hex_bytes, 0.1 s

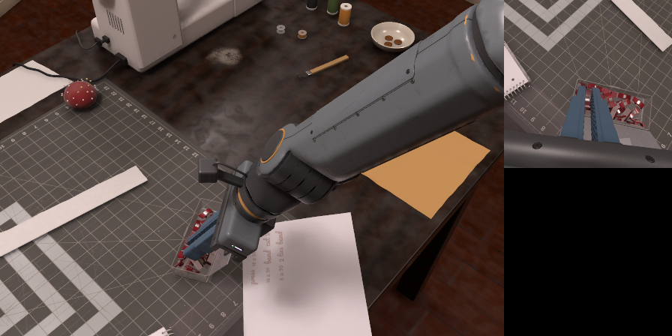R -86 714 437, -53 84 10, 18 0 98, 9. Camera 1682, 0 77 64, 100 0 0

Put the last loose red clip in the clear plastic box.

7DA80083B800800800F00
